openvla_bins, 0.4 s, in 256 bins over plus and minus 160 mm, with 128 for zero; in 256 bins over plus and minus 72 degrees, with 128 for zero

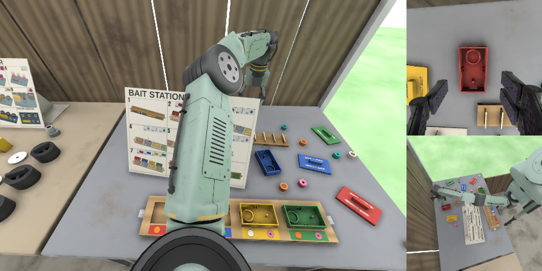R 210 -153 727, 0 70 72, 99 8 -7, 74. Base. Camera 524, 0 -70 -72

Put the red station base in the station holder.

126 155 155 128 128 128 158 128 128 128
